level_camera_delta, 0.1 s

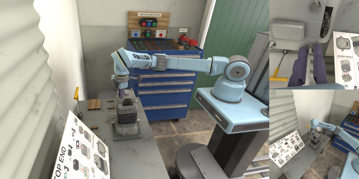R -46 440 677, 0 100 0, 50 0 -87, 12. Camera 691, 2 51 86, 100 -5 0

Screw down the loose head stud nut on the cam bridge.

R497500500500554500488
